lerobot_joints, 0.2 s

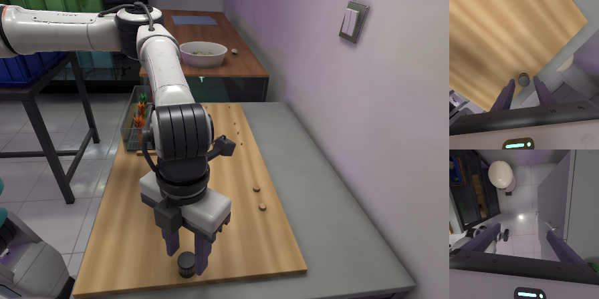R joints -32 127 30 88 121 -85 16, 460 -420 233, 0 0 -100, 0 -100 0, 128. L joints 92 17 -98 85 -88 82 -50, 482 45 63, 0 0 -100, 89 -46 0, 51. Torso joints 351. Base. Camera 542 -206 486, -3 81 -59, 100 8 6
{"right_j1.pos": -32.0, "right_j2.pos": 126.5, "right_j3.pos": 30.3, "right_j4.pos": 87.8, "right_j5.pos": 120.7, "right_j6.pos": -84.6, "right_j7.pos": 15.7, "right_grip.pos": 100, "left_j1.pos": 91.6, "left_j2.pos": 17.1, "left_j3.pos": -98.4, "left_j4.pos": 85.3, "left_j5.pos": -87.8, "left_j6.pos": 82.3, "left_j7.pos": -49.5, "left_grip.pos": 40, "t1.pos": 350.9, "forward.pos": 0.0, "left.pos": 0.0, "turn_left.pos": 0.0}

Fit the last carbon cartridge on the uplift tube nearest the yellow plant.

{"right_j1.pos": -32.0, "right_j2.pos": 126.5, "right_j3.pos": 30.3, "right_j4.pos": 87.8, "right_j5.pos": 120.7, "right_j6.pos": -84.6, "right_j7.pos": 15.7, "right_grip.pos": 100, "left_j1.pos": 90.3, "left_j2.pos": 16.9, "left_j3.pos": -99.1, "left_j4.pos": 85.2, "left_j5.pos": -88.9, "left_j6.pos": 81.1, "left_j7.pos": -49.4, "left_grip.pos": 40, "t1.pos": 351.0, "forward.pos": 0.1, "left.pos": 0.0, "turn_left.pos": 0.0}
